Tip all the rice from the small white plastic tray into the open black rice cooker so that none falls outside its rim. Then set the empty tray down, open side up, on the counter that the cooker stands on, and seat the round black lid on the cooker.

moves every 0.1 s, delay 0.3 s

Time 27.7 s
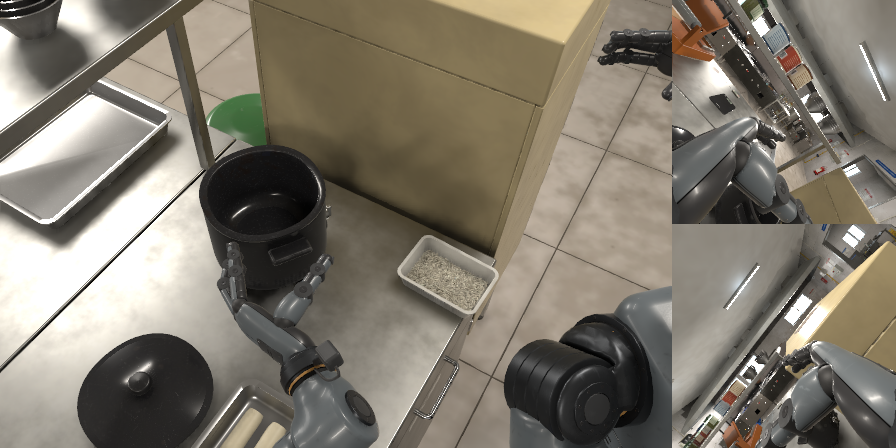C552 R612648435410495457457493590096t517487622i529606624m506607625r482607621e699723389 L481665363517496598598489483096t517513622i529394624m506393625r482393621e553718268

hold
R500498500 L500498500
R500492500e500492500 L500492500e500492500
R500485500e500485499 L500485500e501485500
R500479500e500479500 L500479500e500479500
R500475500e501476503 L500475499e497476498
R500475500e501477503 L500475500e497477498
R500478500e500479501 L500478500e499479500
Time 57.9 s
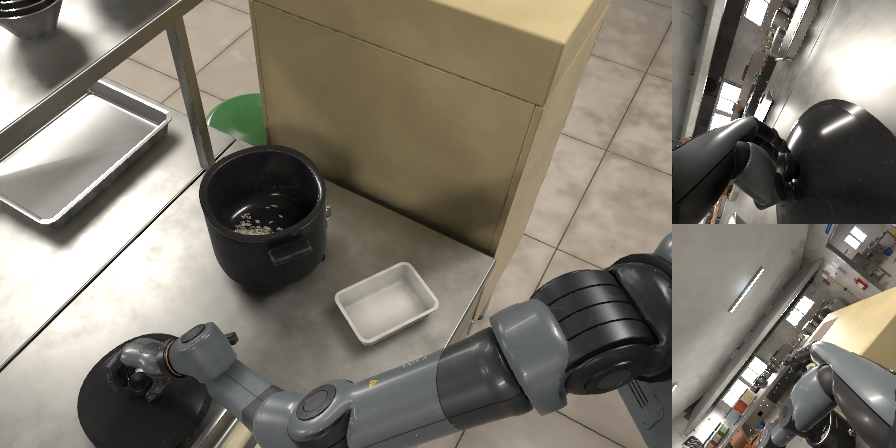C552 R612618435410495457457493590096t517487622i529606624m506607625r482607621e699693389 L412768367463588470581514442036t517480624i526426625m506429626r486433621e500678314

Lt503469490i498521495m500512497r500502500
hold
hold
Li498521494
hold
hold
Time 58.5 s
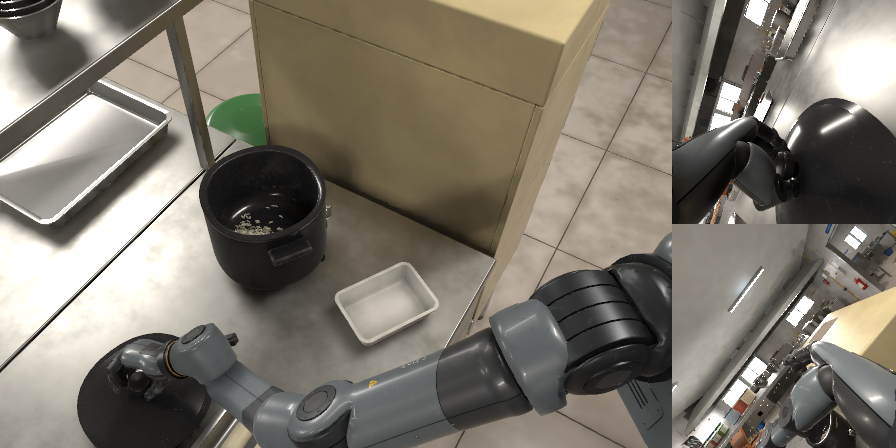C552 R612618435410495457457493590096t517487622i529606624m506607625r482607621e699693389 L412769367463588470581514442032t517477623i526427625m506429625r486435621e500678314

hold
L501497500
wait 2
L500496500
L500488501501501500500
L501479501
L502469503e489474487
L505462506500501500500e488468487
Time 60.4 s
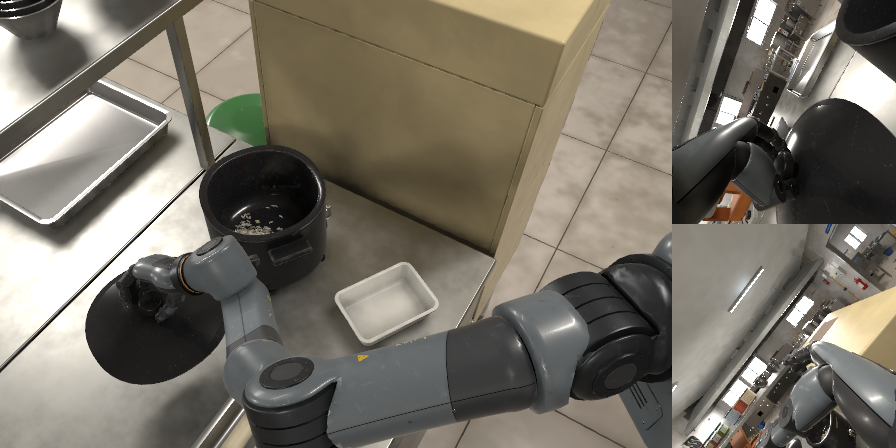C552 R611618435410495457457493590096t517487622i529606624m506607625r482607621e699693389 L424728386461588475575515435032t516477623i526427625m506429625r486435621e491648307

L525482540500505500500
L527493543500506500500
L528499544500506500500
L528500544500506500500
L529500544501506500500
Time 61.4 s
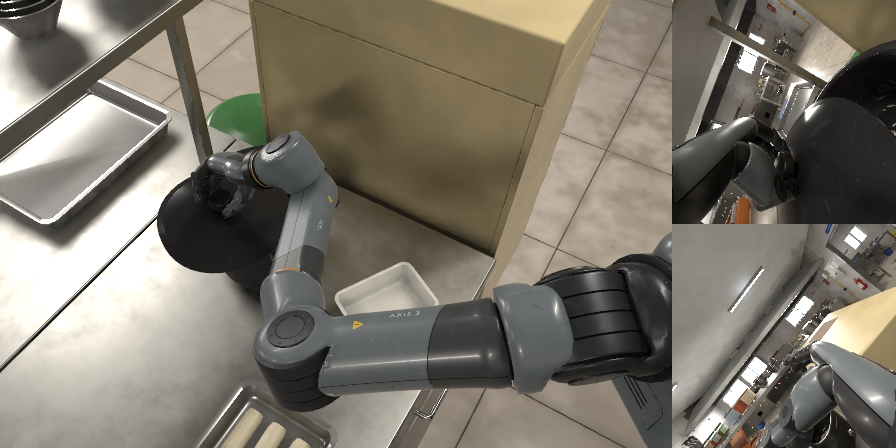C552 R612618435410495457457493590096t517487622i529606624m506607625r482607621e699693389 L451714430457588482561514422032t517477623i526427625m506429625r486435621e491659328

L517499524501504500500e506507520
L515499520501503500500
L511499516500502500500
L508498512500502500500
L505498506
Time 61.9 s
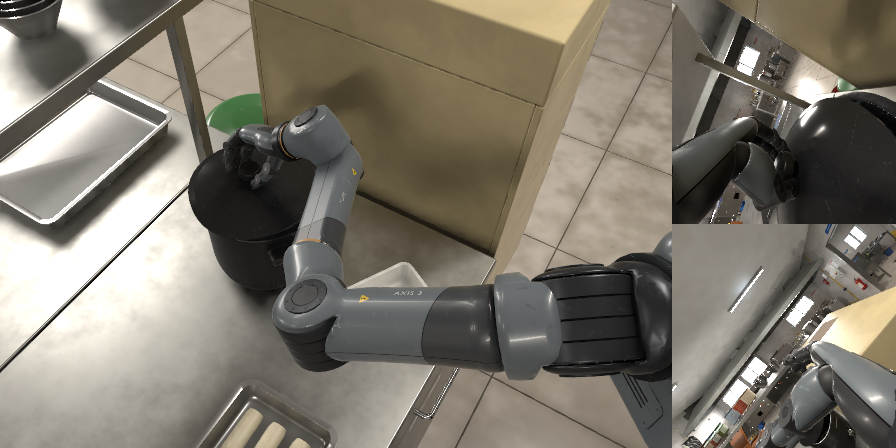C552 R612618435410495457457493590096t517487622i529606624m506607625r482607621e699693389 L461715447455588486555514417032t517477623i526427625m506429625r486435621e495666342

hold
hold
hold
hold
hold
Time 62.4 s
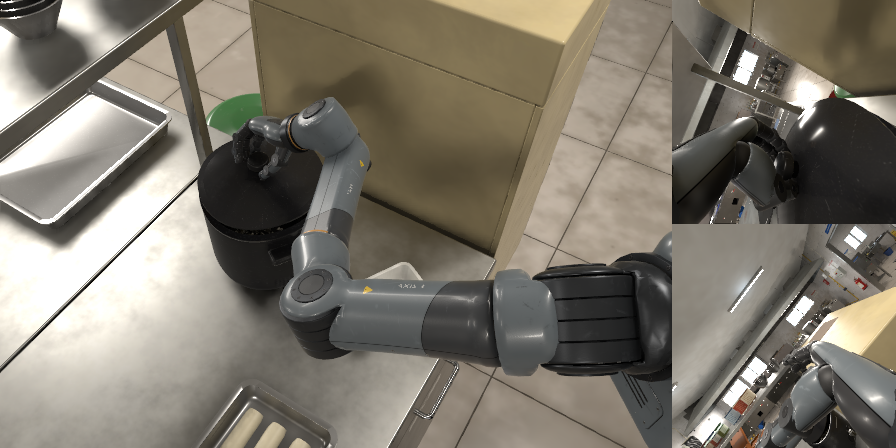C552 R612618435410495457457493590096t517487622i529606624m506607625r482607621e699693389 L464716451455588487553514416032t517477623i526427625m506429625r486435621e497668347

hold
Lt505470490
hold
L501498499
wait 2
L500505500500498499500
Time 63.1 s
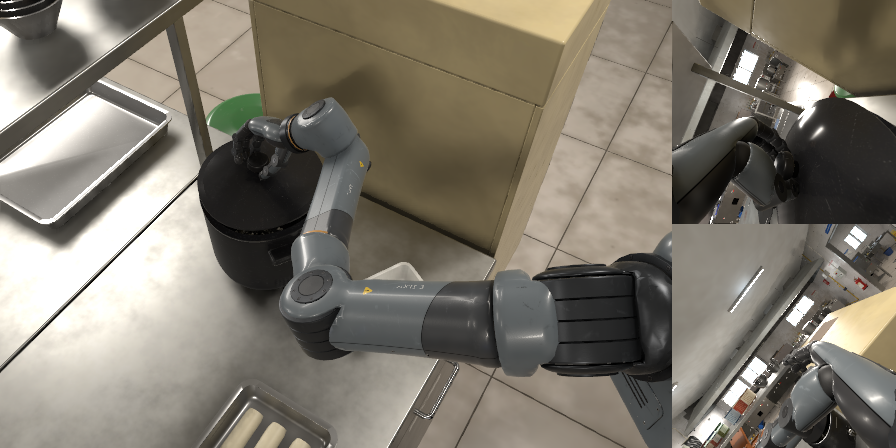C552 R612618435410495457457493590096t517487622i529606624m506607625r482607621e699693389 L464716451455588487553514416032t518477623i526427625m506429625r486435621e497668346

L500511500500496498500
L501511500500497498500
L501507500500499498500
L501505500
L501504499
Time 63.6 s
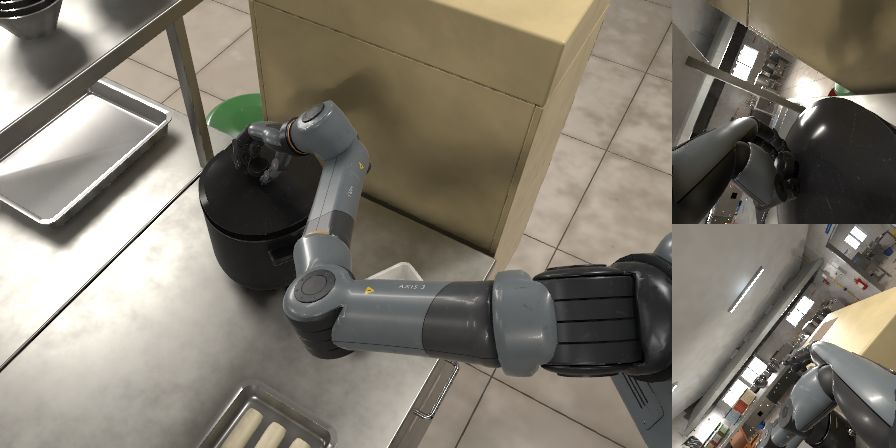C552 R612618435410495457457493590096t517487622i529606624m506607625r482607621e699693389 L464719451457589485556513418032t518477623i526427625m506430625r486435621e498669347

L501503499
L500502500
L498500501
L497500500
L498500500500500501500
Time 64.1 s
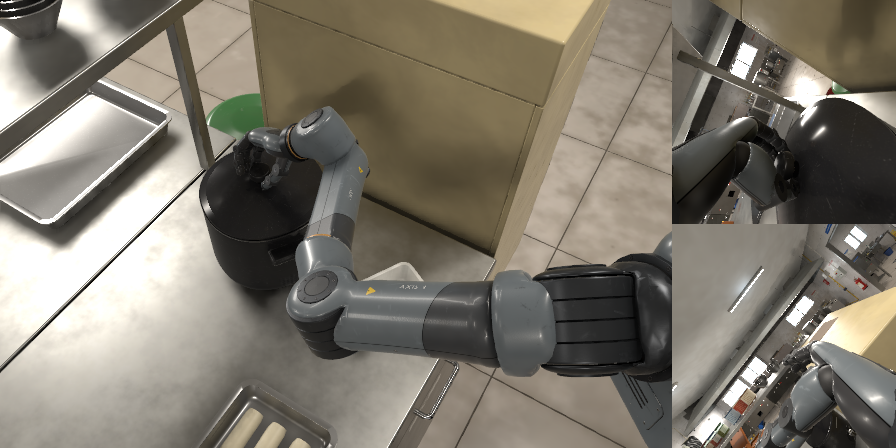C552 R612618435410495457457493590096t517487622i529606624m506607625r482607621e699693389 L464722451459590485556512418032t518477623i526427625m506430625r486435621e498670348

L500501499501500503500
L501502499501500503500
L501503499500500503500
L501503500
hold
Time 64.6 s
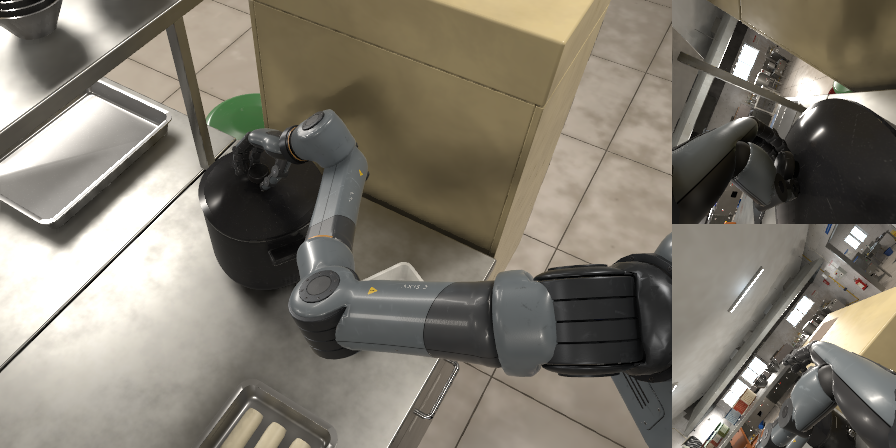C552 R612618435410495457457493590096t517487622i529606624m506607625r482607621e699693389 L464723451456589485556514418032t518477623i526427625m506430624r486435621e499671348

hold
Lt502484496i499511498m500506498
L500502499t501500500i500501500m500501500
Lt500501500i500499500m500499500r500499500
L500501499t500502500i500499500m500499500r500498500
Lt500502500i500498500m500498500r500497500
Lt500503500i500498500m500498500r500496500
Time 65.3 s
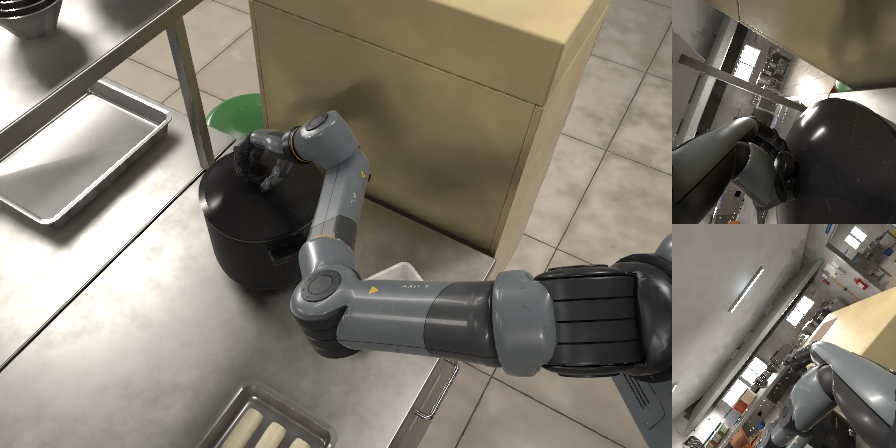C552 R612618435410495457457493590096t517487622i529606624m506607625r482607621e699693389 L464723451455588485556515418033t517477623i526426625m506429625r486435621e499671349

L500500499t500510500i501492499m500491499r499489500
L500498499t500517500i501487499m500487499r499488500
L501492499t501523500i501484500m500484500r499484500
L502484497t500514500m500488500r499485500
L505475494t500505500i500496500r499488500
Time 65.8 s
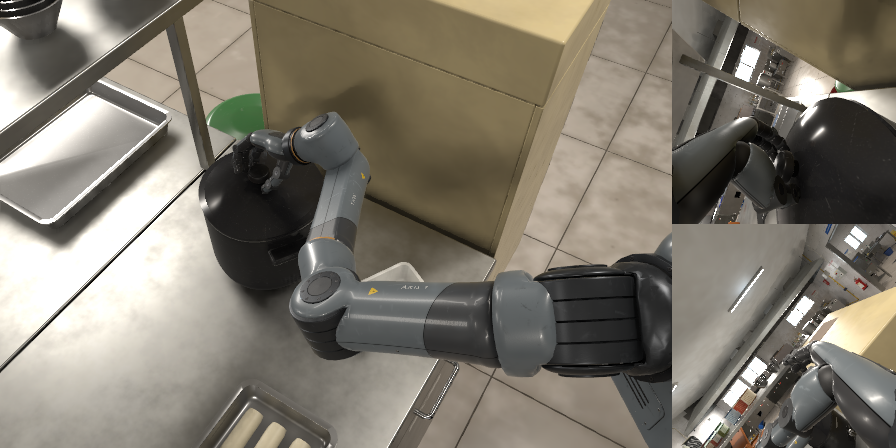C552 R612618435410495457457493590096t517487622i529606624m506607625r482607621e699693389 L464723451455588485556515418047t517484623i527420625m506422625r485426621e499671348

L508470490e490485489
L515470480t500498500
L521473471
L525478467500500500500
L527481466
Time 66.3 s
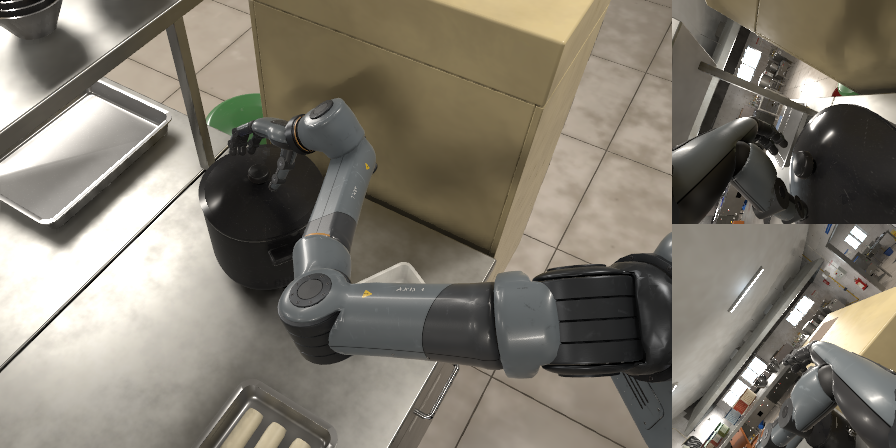C552 R612618435410495457457493590096t517487622i529606624m506607625r482607621e699693389 L467712448454588485556515418076t517500623i528408625m506408624r483408621e496667345

L525484468
L522487472
L518489477e496486484
L515491480
L512493484
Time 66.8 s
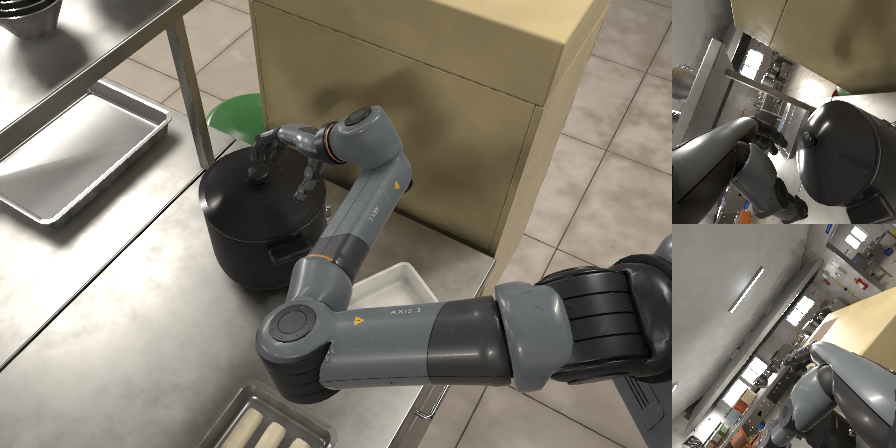C552 R612618435410495457457493590096t517487622i529606624m506607625r482607621e699693389 L480701430454588486555516418075t517499623i528408625m506408624r483408621e491660330

L509495488
L505497493
hold
hold
hold
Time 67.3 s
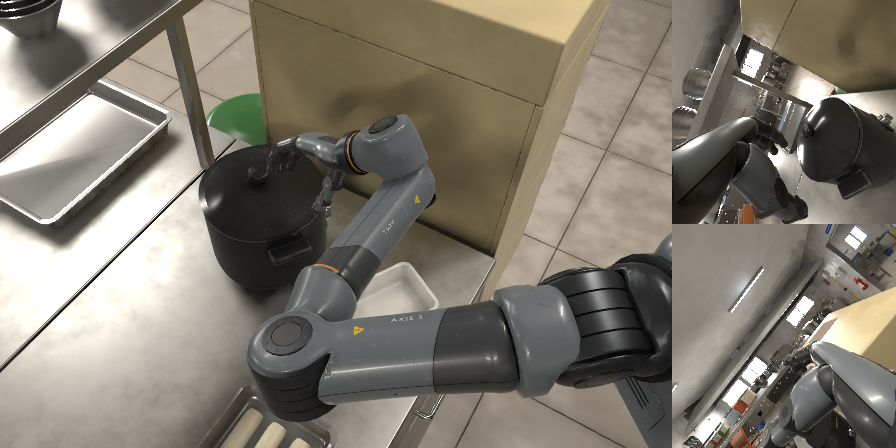C552 R612618435410495457457493590096t517487622i529606624m506607625r482607621e699693389 L486697421454588486555516418075t517499623i528408625m506408624r483408621e490654323

hold
L500499500
L500500500
hold
hold
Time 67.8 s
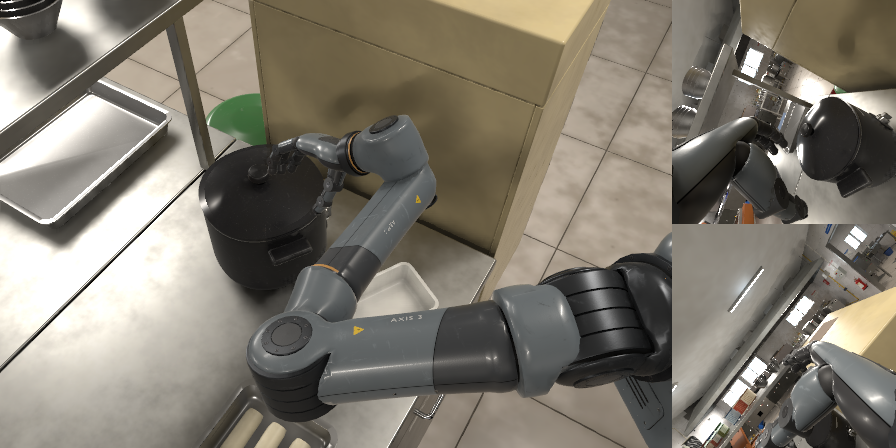C552 R612618435410495457457493590096t517487622i529606624m506607625r482607621e699693389 L486697421454588486556515418075t517499623i528408625m506408624r483408621e489654323

hold
hold
hold
hold
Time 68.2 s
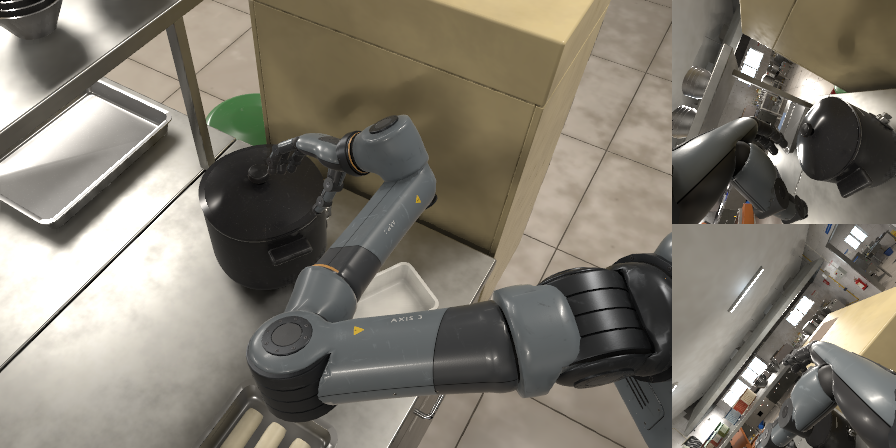C552 R612618435410495457457493590096t517487622i529606624m506607625r482607621e699693389 L486697421454588486556515418075t517499623i528408625m506408624r483408621e489654323

hold
hold
hold
hold
hold
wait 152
done
